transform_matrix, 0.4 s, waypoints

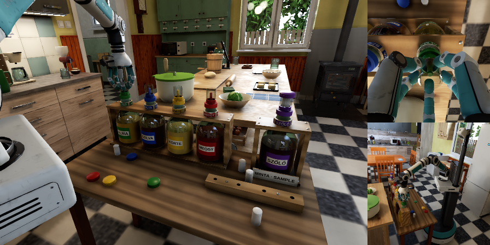R 571 444 291, 0 0 -100, 56 83 0, 32, tips 0 -22 146, 24 -7 146, 16 20 146, -14 20 146, -21 -6 146. Base. Camera 117 -390 491, 65 65 -40, 69 -72 -3
matrix: -0.831 0.556 -0.001 0.571 0.556 0.831 0.005 0.444 0.004 0.003 -1.000 0.291; gripper: 0.032; thumb: 0.000 -0.022 0.146; index: 0.024 -0.007 0.146; middle: 0.016 0.020 0.146; ring: -0.014 0.020 0.146; little: -0.021 -0.006 0.146
base: 0.000 0.000 0.000

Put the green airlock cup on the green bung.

matrix: -0.830 0.557 -0.002 0.570 0.557 0.830 0.001 0.444 0.002 0.000 -1.000 0.309; gripper: 0.034; thumb: 0.000 -0.023 0.145; index: 0.025 -0.007 0.145; middle: 0.017 0.021 0.146; ring: -0.014 0.021 0.145; little: -0.022 -0.006 0.146
